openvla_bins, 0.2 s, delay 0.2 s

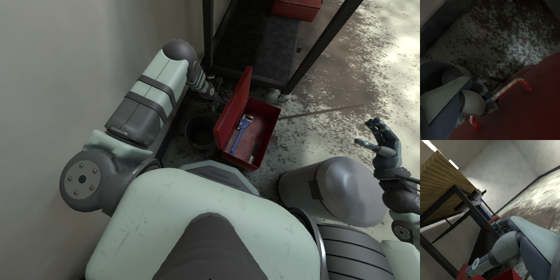R 470 -27 419, -66 -72 21, 75 -63 21, 81, tips 13 -10 103, 18 89 104, 3 90 105, -11 90 102. L 97 -168 780, 87 30 40, 44 -12 -89, 0, tips 12 -33 105, 18 -44 106, 4 -43 105, -10 -42 102. Camera 912, 0 -36 -93

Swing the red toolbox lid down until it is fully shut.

128 128 128 128 128 128 255 128 128 128 128 128 128 128 128 128 128 128 128 150 136 119 124 125 123 0 130 120 124 127 132 126 128 130 127 128 128 128
